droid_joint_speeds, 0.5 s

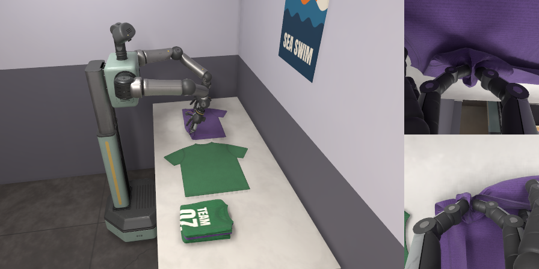R joints 86 0 -120 68 -69 30 69, 454 -3 838, -41 1 -91, 0 100 1, 2, tips 0 -12 143, 23 78 145, 0 8 144, -23 77 145. L joints 93 24 -133 66 -71 35 -141, 516 283 852, -41 0 -91, 0 -100 0, 2, tips 0 12 144, 23 -88 140, 0 -8 145, -23 -91 139. Torso joints 784. Base. Camera 278 -1762 1939, 12 83 -54, 99 -15 -1

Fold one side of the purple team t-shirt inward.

[0.03, 0.15, 0.09, 0.38, 0.12, -0.45, 0.25, 1.00, 0.000, 0.000, 0.000, 0.000, 0.000, 0.000, 0.000, 0.000, 0.000, 0.000, 0.000, 0.000, 0.01, 0.21, 0.14, 0.30, 0.14, -0.37, 0.17, 1.00, 0.000, 0.000, 0.000, 0.000, 0.000, 0.000, 0.000, 0.000, 0.000, 0.000, 0.000, 0.000, -0.001, 0.000, 0.000, 0.000]
